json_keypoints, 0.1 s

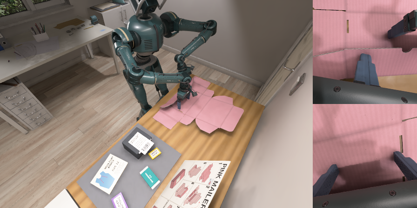R 507 -71 836, 10 2 -100, 17 -98 0, 109. L 425 46 866, 50 -4 -86, -7 -100 0, 0. Base. Camera 901 -662 1621, -50 42 -76, 66 75 -1
{"right": {"points": [495.4, -73.4, 955.1, 495.7, -7.6, 835.7, 518.2, -135.1, 835.7]}, "left": {"points": [364.1, 50.8, 969.4, 423.8, 36.3, 865.8, 425.3, 56.3, 865.8]}, "base": [0.0, 0.0, 0.000]}

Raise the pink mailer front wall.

{"right": {"points": [495.2, -73.7, 938.0, 493.0, -8.5, 818.1, 517.4, -136.2, 818.7]}, "left": {"points": [378.5, 53.4, 950.7, 438.6, 39.5, 847.3, 440.0, 59.5, 847.3]}, "base": [0.1, 0.0, 0.000]}
